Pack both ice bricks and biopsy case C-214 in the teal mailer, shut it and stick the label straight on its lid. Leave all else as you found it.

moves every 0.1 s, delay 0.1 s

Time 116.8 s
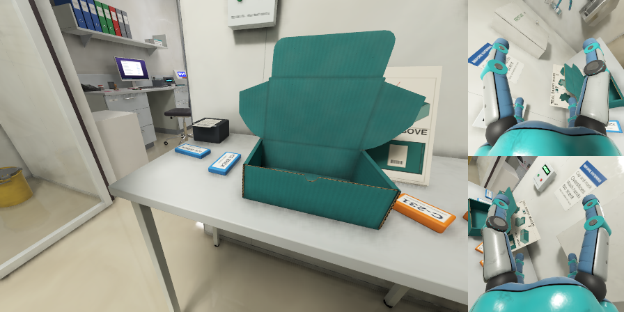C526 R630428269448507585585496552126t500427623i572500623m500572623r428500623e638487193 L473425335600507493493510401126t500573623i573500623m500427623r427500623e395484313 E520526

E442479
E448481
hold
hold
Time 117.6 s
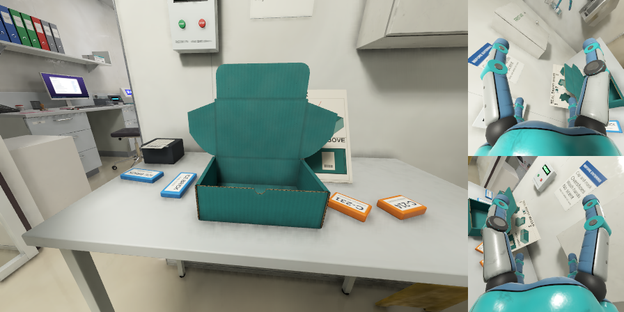C521 R616430300429507570570496571126t500427623i572500623m500572623r428500623e642489228 L447427326598507518517510402126t500573623i573500623m500427623r427500623e377486285 E506521

hold
R497511503496503500500 L498504502499496503500
R493525506492506499500 L497510505497493505500
R490536509489509499500 L495514507495490507500
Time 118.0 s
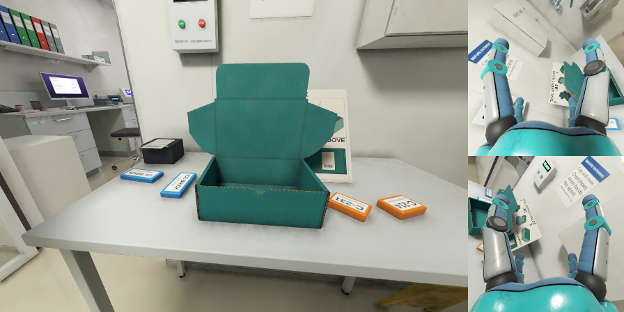C521 R615432300430508571571498570126t500427623i572500623m500572623r428500623e642489227 L447428326598509520519510402126t500573623i573500623m500427623r427500623e376486284 E506521

R489542511487510500500 L494516508494487509500
R488547513486511501500 L494518510493486510500
R487548513486512501500 L494520510492486509500
R487548513486513502500 L494520510492485508500
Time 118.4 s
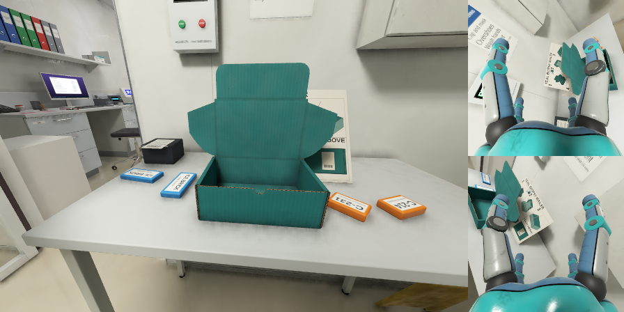C521 R610453306442524578582512557126t500427623i572500623m500572623r428500623e642495220 L444437331589525537537504407126t500573623i573500623m500427623r427500623e371483279 E506521

R487548514486513503500 L494520511492485508500
R486548514487513504500 L494520511491486508500
R486549514487513505500 L494521511491485507500
R486550513487512506500 L494521511491485506500
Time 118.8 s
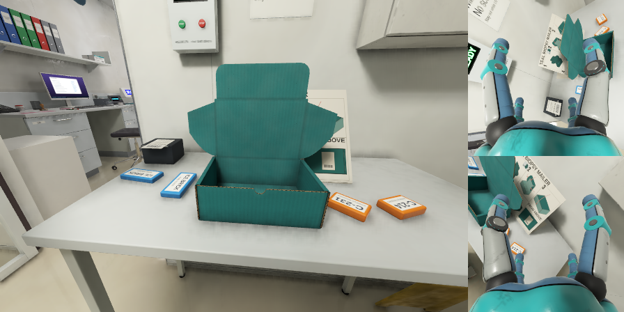C521 R605475313456538582590526536126t500427623i572500623m500572623r428500623e642498214 L441447336576541551556498418126t500573623i573500623m500427623r427500623e366478275 E506521

R487550512488512507500 L494521511491485506500
R488549511488512508500e495513505 L494521511490485506500
R489549510488512509500 L494522512490485505500
R489547509489513510500 L493523512490485504500
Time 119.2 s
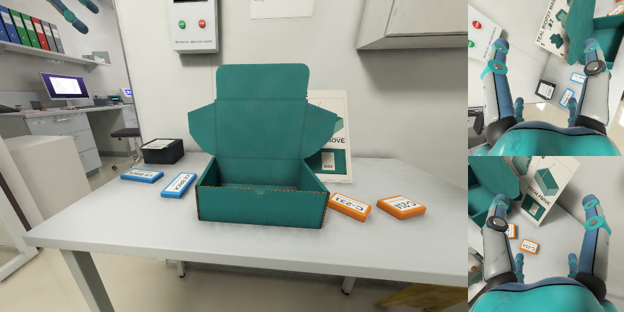C521 R600494318465547581591538517126t500427623i572500623m500572623r428500623e641501214 L438456341561553559572494431126t500573623i573500623m500427623r427500623e365474273 E506521

R489545507491513510500 L493524512490485503500
R489545508492513509500 L493524512490485503500
R488547509493513509500 L494525512490484503500
R489546512495510507500 L493527513490484502500
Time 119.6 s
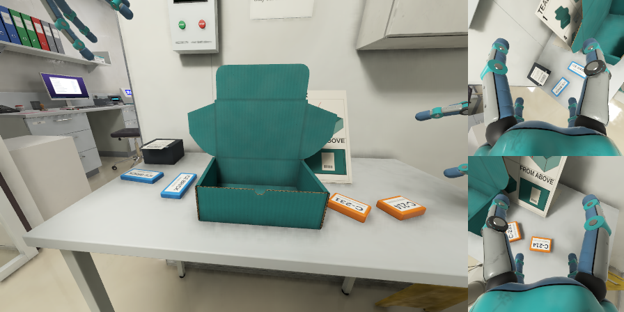C521 R595518323474555579584553491126t500427623i572500623m500572623r428500623e636511217 L435469347542566562587488453126t500573623i573500623m500427623r427500623e366473274 E506521

R491543514496507505500 L493528513490484501500
R493535514 L492530513490484500500
R495527511 L492531514491484499500
R498514506500501500500 L492534515491484499500
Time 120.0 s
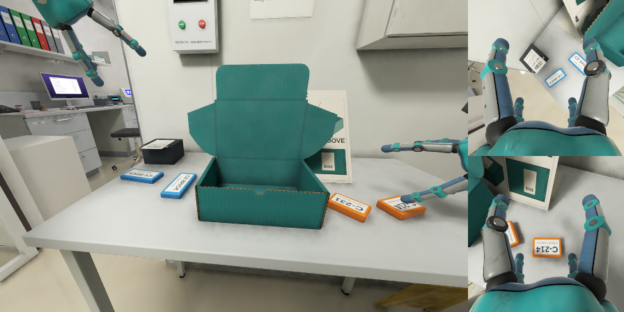C521 R592535328477557579579558481126t500427623i572500623m500572623r428500623e629523220 L431482353527576559596484477126t500573623i573500623m500427623r427500623e369474278 E506521

L492536515491484498500
R500499499 L492538514491484497500
L493539513492484497500
L497538511492484496500
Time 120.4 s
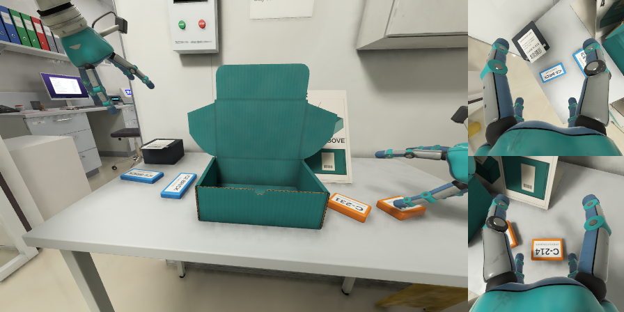C521 R591538330478557579579558480126t500427623i572500623m500572623r428500623e627525221 L428497359517582554598480500126t500573623i573500623m500427623r427500623e372480281 E506521

L502536508493484496500
L511533503494483496500e515521509
L519529498494483495500e517520510
L527524493495483495500
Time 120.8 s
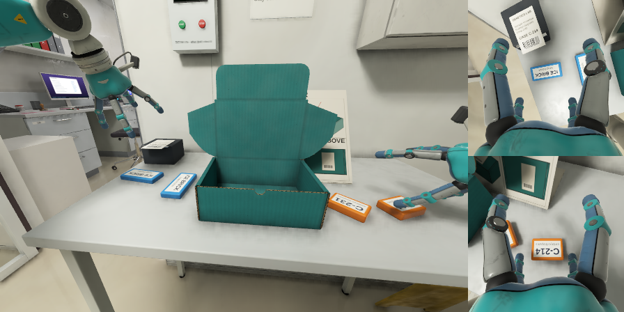C521 R591538329478557579579558480126t500427623i572500623m500572623r428500623e627525221 L428513362509587548593476526126t500573623i573500623m500427623r427500623e378487285 E506521

L531522491495483496500
L536524491496482496500
L537527493497483496500
L532532498497485496500
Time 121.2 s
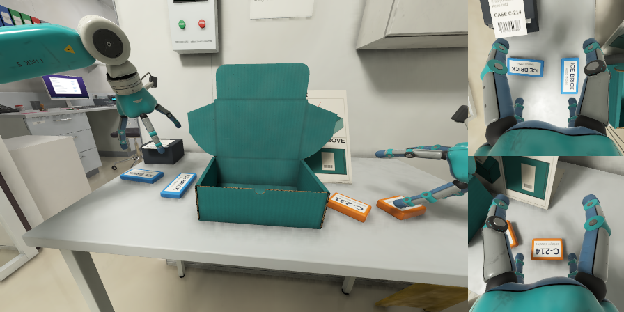C521 R591538329478557579579558480126t500427623i572500623m500572623r428500623e627525221 L443526359503590543580472554126t500573623i573500623m500427623r427500623e387494290 E506521

L525535503498489497500
L515533507499493499500
L507525509
L502514505
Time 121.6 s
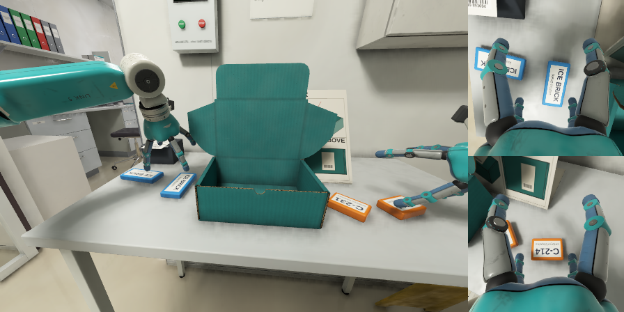C521 R591538329478557579579558480126t500427623i572500623m500572623r428500623e627525221 L452539360499591541570472565126t500573623i573500623m500427623r427500623e398501293 E506521

L500504501500500499500
L500499499
hold
hold
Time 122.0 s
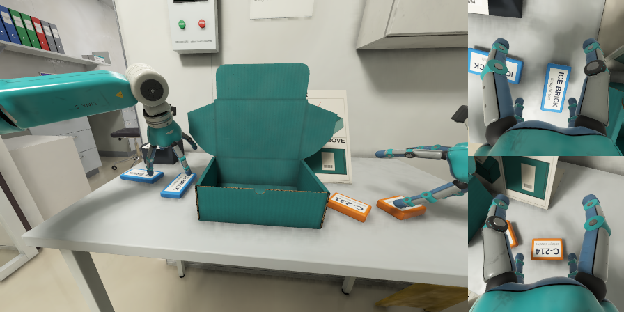C521 R591538329478557579579558480126t500427623i572500623m500572623r428500623e627525221 L453543362500591540570471566126t500573623i573500623m500427623r427500623e399503293 E506521

hold
R500498499 L500497499
R500497499 L500496499
hold
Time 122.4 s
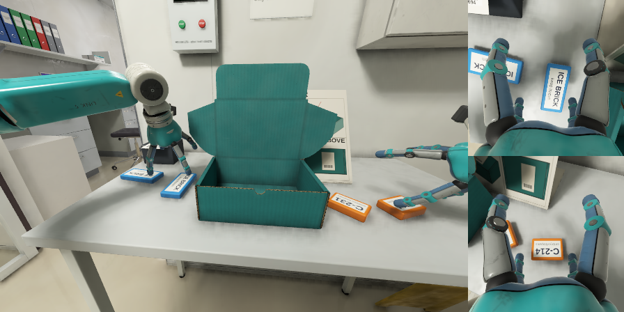C521 R591538329478557579579558480126t500427623i572500623m500572623r428500623e627525221 L453542362500591540570471566126t500573623i573500623m500427623r427500623e399503293 E506521

hold
hold
L505503501
L509508502
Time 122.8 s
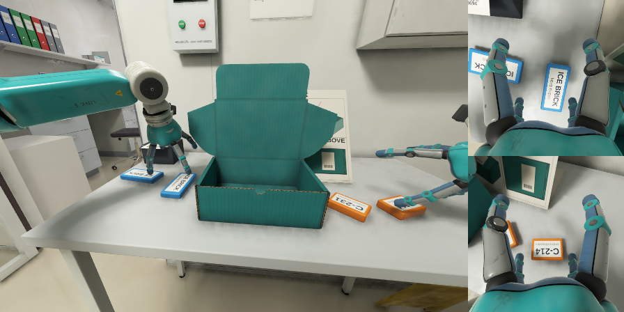C521 R591537329478557579579558480126t500427623i572500623m500572623r428500623e627525221 L453542362500591540570471565126t500573623i573500623m500427623r427500623e399502293 E506521

L512512503
L510514503
L507516502
L504517501
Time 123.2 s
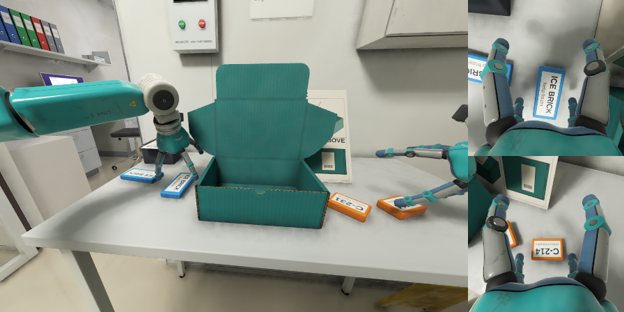C521 R591537329478557579579558480126t500427623i572500623m500572623r428500623e627525221 L457547363500591540570471566126t500573623i573500623m500427623r427500623e403504294 E506521

L502514500
L501508500
L500503500
hold
